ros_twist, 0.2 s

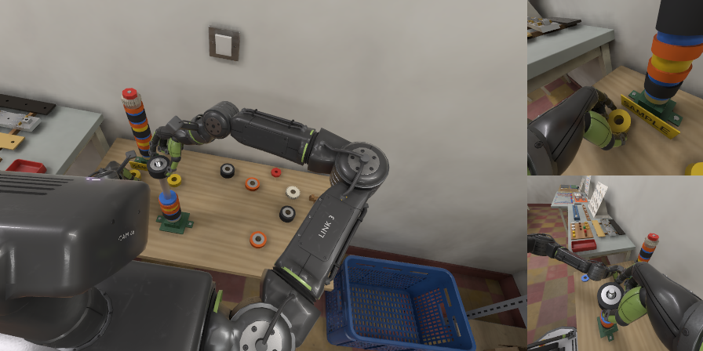R 395 65 311, -39 31 -86, 62 79 0, 33, tips 15 13 125, 15 77 125, 6 45 63, -10 43 56, -22 42 51. L 537 271 18, 43 -26 -87, -51 -86 0, 31, tips 15 -15 124, 15 -77 126, 6 -44 74, -10 -40 66, -21 -39 60. Base. Camera -17 -174 868, 61 -3 -79, 11 -99 13

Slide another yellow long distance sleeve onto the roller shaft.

right_twist: {linear: {x: 0.001, y: 0.006, z: -0.221}, angular: {x: -0.01, y: 0.00, z: 0.56}}
right_gripper: {position: 0.018}
right_thumb: {thumb_x: 0.000, thumb_y: 0.000, thumb_z: 0.000}
right_index: {index_x: 0.000, index_y: 0.000, index_z: 0.000}
right_middle: {middle_x: 0.000, middle_y: 0.000, middle_z: 0.000}
right_ring: {ring_x: 0.000, ring_y: 0.000, ring_z: 0.000}
right_little: {little_x: 0.000, little_y: 0.000, little_z: 0.000}
left_twist: {linear: {x: -0.001, y: 0.002, z: -0.003}, angular: {x: 0.00, y: 0.00, z: 0.00}}
left_gripper: {position: 0.024}
left_thumb: {thumb_x: 0.000, thumb_y: -0.011, thumb_z: 0.000}
left_index: {index_x: 0.000, index_y: 0.021, index_z: 0.000}
left_middle: {middle_x: 0.000, middle_y: 0.000, middle_z: 0.000}
left_ring: {ring_x: 0.000, ring_y: 0.000, ring_z: 0.000}
left_little: {little_x: 0.000, little_y: 0.000, little_z: 0.000}
cmd_vel: {linear: {x: 0.000, y: 0.000}, angular: {z: 0.00}}
